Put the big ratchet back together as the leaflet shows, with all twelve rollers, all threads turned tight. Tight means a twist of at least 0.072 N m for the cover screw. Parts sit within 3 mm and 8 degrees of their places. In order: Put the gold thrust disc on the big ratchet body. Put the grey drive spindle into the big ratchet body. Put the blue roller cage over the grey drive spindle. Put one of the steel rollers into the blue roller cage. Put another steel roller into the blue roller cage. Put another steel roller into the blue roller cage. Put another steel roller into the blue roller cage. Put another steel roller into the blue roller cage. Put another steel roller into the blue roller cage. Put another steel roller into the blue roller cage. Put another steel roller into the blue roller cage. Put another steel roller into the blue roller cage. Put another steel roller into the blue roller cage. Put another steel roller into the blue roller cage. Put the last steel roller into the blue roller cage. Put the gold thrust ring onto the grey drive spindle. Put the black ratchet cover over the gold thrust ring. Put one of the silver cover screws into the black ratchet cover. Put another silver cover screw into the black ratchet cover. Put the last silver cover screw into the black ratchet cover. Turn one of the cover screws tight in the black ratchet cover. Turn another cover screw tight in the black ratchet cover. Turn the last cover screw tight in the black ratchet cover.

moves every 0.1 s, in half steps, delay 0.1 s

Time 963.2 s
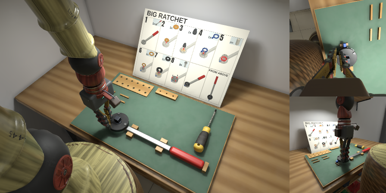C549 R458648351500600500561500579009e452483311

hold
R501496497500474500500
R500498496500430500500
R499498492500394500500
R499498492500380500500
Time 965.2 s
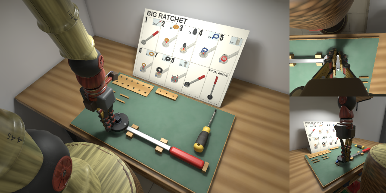C549 R458648349500600500413500550008e452483309

R497496499500570500500
R496496501500606500500
R497496503500620500500
R497496503499624498500
R499496503499624498500
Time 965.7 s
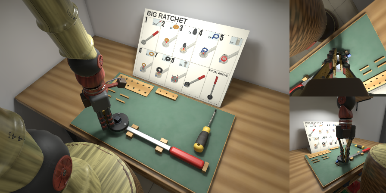C549 R457648350500600500468500595007e452483310

R500496504500622500500
R501496504502622499500
R501496502502598499510
R502496499500552500507
R501496497500516500500
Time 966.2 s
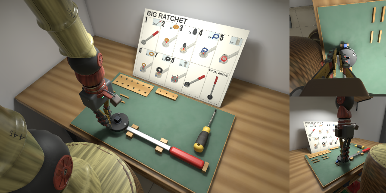C549 R458648351500600500559500581007e452483311

hold
hold
hold
hold
hold
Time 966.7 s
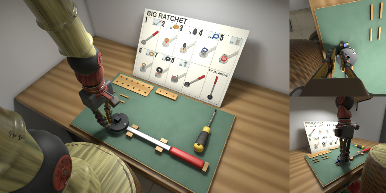C549 R458648351500600500561500579015e452483311

R499498496501474502500
R498498494501430502500
R499498492500394500500
R501498491500380500500
R501498491500376500500
